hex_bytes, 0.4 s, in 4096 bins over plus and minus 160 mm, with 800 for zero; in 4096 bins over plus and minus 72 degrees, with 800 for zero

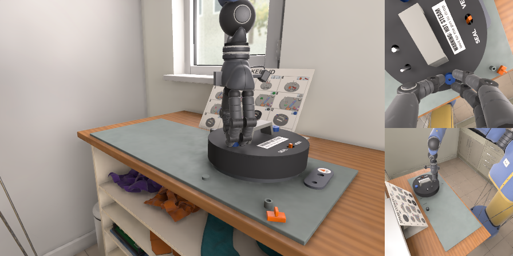R 98 176 544, 1 100 -3, 20 -3 -98, 13, tips 0 -19 177, 15 16 177, -15 15 178. Base. Camera 278, 0 27 96, 100 1 0

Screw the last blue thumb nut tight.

81180E802827803CA1FFF800800800800800800800800800800800800
